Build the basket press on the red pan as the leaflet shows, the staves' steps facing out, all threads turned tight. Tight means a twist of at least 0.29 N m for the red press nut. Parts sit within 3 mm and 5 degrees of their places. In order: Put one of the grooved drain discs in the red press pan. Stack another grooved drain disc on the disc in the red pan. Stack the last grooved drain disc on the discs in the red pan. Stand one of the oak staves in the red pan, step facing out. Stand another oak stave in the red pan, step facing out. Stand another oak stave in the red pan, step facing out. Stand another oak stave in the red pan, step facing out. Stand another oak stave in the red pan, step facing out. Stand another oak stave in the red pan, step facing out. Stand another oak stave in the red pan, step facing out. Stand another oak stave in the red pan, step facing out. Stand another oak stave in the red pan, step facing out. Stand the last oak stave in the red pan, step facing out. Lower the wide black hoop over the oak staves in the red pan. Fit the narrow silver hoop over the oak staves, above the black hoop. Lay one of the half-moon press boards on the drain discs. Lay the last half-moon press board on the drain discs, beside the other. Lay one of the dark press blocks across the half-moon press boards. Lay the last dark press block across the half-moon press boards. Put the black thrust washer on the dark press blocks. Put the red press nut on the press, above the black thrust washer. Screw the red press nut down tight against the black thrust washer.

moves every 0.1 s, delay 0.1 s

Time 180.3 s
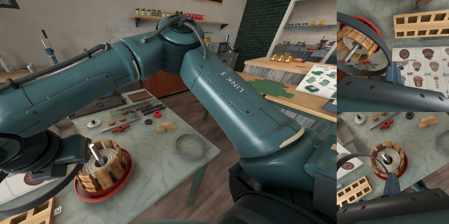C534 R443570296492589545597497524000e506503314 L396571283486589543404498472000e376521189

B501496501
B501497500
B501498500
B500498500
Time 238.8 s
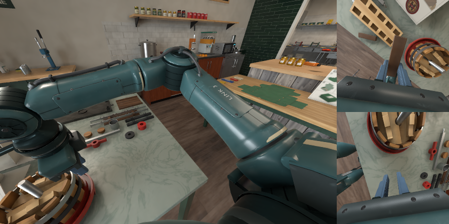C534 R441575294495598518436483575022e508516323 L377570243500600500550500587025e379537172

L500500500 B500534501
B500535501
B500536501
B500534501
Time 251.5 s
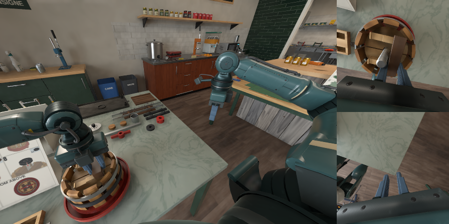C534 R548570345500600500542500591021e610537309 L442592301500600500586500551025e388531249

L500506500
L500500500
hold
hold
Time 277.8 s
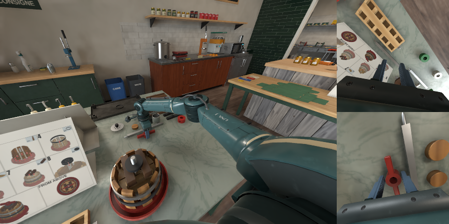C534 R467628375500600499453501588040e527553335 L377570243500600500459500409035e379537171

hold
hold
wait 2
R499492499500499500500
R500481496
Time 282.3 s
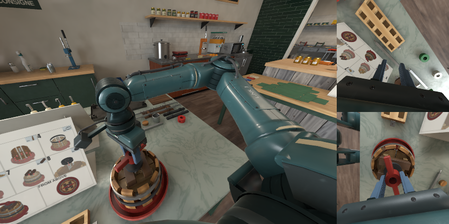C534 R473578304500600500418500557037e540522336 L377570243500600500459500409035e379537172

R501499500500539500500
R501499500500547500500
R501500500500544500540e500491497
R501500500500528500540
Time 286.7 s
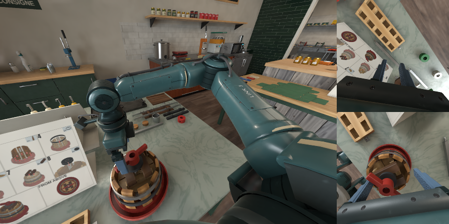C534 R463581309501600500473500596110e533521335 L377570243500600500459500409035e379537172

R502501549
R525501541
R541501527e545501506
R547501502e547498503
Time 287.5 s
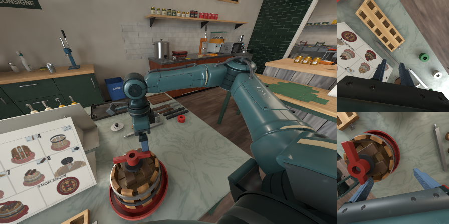C534 R479582322500600500474500596110e553523337 L377570243500600500459500409035e379537171

R465500466e454494497
R453501487
R452501509
R464501531
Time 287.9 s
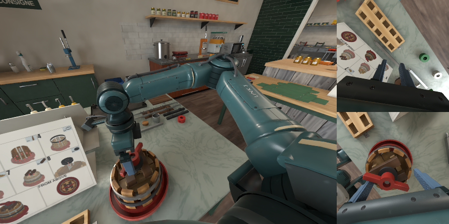C534 R470582308501600500473500596110e537521336 L377570243500600500459500409035e379537172

R482501545
R506501549e516503504
R527501542
R542501522
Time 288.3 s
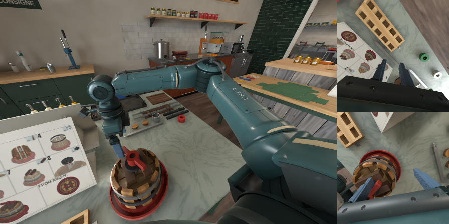C534 R458582321501600499473501596110e533524336 L377570243500600500459500409035e379537172

R548501500
R542501477
R528500460e519494498
R504500454
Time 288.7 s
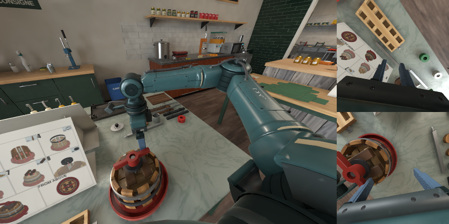C534 R477582325500600500474500596110e551524337 L377570243500600500459500409035e379537171

R485500457
R478501471
R482500486
R490500496
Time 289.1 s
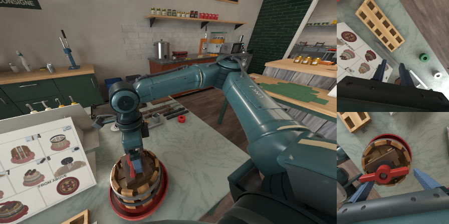C534 R475583309501600500473500596110e544522337 L377570243500600500459500409035e379537172

hold
hold
hold
R500500497500500500466
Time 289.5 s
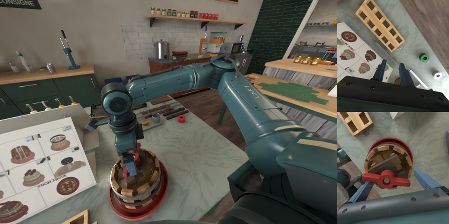C534 R472583308500600500473500596110e541522336 L377570243500600500459500409035e379537172

R501500494
R502500492
R502500492500503500500
R501500495500517500500
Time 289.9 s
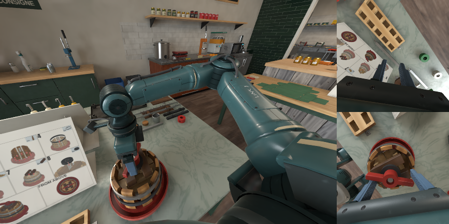C534 R473583305500600500473500596088e541522336 L377570243500600500459500409035e379537172

R500500498500531500500e500492498
R500500500500538500500
R500500500500538500500
R500500500500531500500
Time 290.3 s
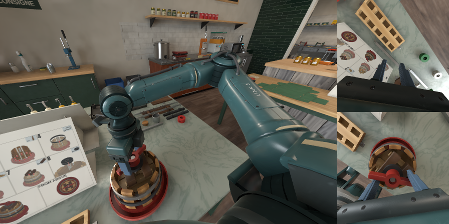C534 R473583304500600500518500598076e540519336 L377570243500600500459500409035e379537172

R499500500500522500500
R499500500500517500500
R499500500500516500500
R499500500500513500500e499495498
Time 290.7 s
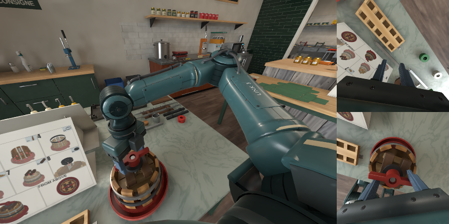C534 R473583304500600500545500589076e540518335 L377570243500600500459500409035e379537172

R499500500499509500500
R500500500500498500500
hold
R500500500500498500500
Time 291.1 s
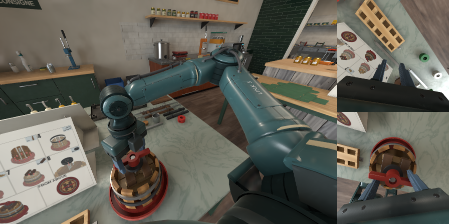C534 R473583304500600500551500586076e541517335 L377570243500600500459500409035e379537172

hold
hold
R500496500500494500514
R500489500500489500500
R500475500500491500500
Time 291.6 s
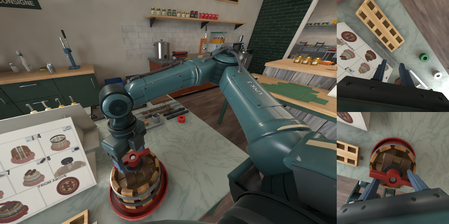C534 R473581304500600500546500589081e541517335 L377570243500600500459500409035e379537172

R502462501500495500500
R513458507
R526462515
R541473523
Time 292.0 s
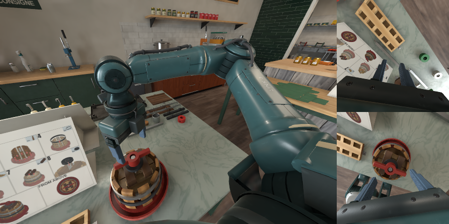C534 R475568305499600500540500592090e545512334 L377570243500600500459500409035e379537172

R550484528
R552491528e558511493
R548496526e552512490
R536498519
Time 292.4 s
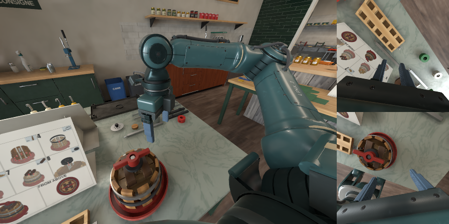C534 R497559317499600500540501592090e567515332 L377570243500600500459500409035e379537171

R524499513
R511499507
R504500502
hold
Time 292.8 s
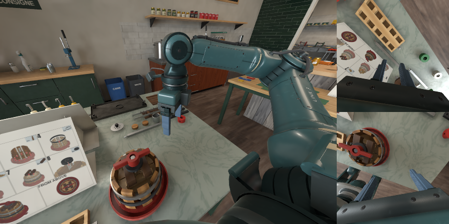C534 R506559322499600500540500592090e579518329 L377570243500600500459500409035e379537172

hold
hold
hold
hold
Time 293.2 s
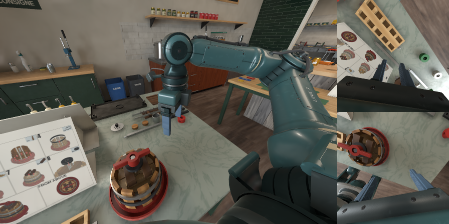C534 R506559322500600500540500592090e579518329 L377570243500600500459500409035e379537172

hold
hold
hold
hold
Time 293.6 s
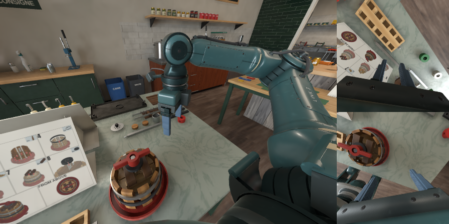C534 R506559322500600500540500592090e579518329 L377570243500600500459500409035e379537172

done
